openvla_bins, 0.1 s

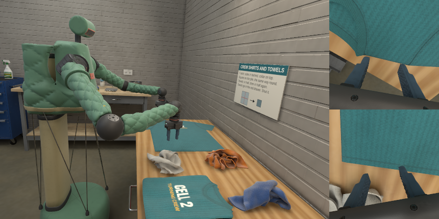R 53 189 1302, -7 97 24, 86 -7 51, 55. L -36 35 1908, -7 97 25, -86 7 -51, 55. Base. Camera 1387, 7 -97 -24

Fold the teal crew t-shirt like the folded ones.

128 134 129 127 142 132 116 127 134 129 127 142 132 116 128 128 128
